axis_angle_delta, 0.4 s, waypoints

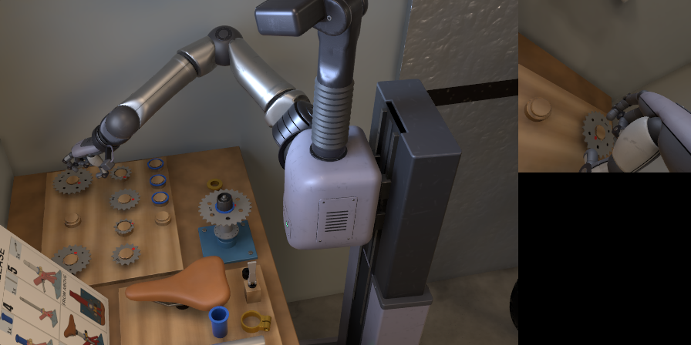R 555 -259 112, 8 -6 -99, 93 -35 10, 29, tips 13 10 92, 13 66 91, 5 37 61, -8 34 54. Base. Camera 275 850 1044, -8 -75 -65, -99 12 -1

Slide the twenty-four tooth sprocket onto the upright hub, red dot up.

position: 5.5 -7.7 -3.4; rotation: -0.04 -0.69 -0.72 4.6; gripper: 2.8; thumb: 0.0 0.1 -0.2; index: 0.0 0.1 0.0; middle: 0.0 0.0 0.2; ring: 0.0 -0.1 0.2
base: 0.0 0.0 0.0
